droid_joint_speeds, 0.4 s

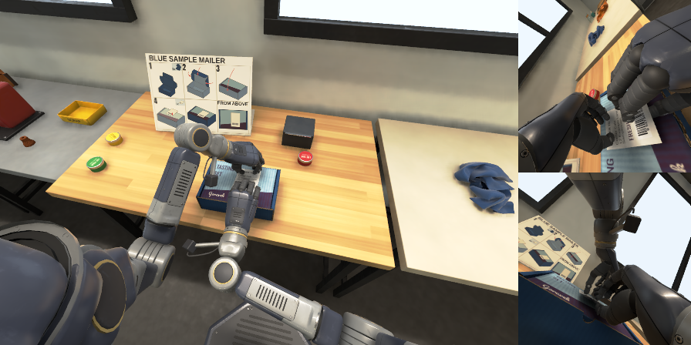R joints -37 15 -41 78 95 75 -87, 433 139 902, 84 5 -54, 54 1 84, 16, tips 15 30 124, 21 62 125, 4 61 125, -13 61 121, -28 64 109. L joints 32 29 -34 95 47 -86 -60, 517 142 891, 26 3 -96, -34 94 -7, 24, tips 14 -27 124, 21 -66 125, 4 -66 125, -13 -67 121, -27 -69 109. Torso joints 574. Base. Camera 104 17 1429, 60 13 -79, 21 -98 0

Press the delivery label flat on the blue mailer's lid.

[-0.06, 0.00, 0.05, 0.18, 0.26, 0.05, -0.23, 0.73, 0.000, -0.011, -0.002, 0.000, 0.009, -0.002, 0.000, 0.010, -0.001, 0.000, 0.011, 0.000, 0.000, 0.009, 0.000, 0.00, 0.00, 0.00, 0.01, 0.00, 0.00, 0.00, 0.75, 0.005, -0.001, 0.001, 0.000, 0.000, 0.000, 0.000, 0.000, 0.000, 0.000, 0.000, 0.000, 0.000, 0.000, 0.000, 0.000, 0.000, 0.000, 0.000]
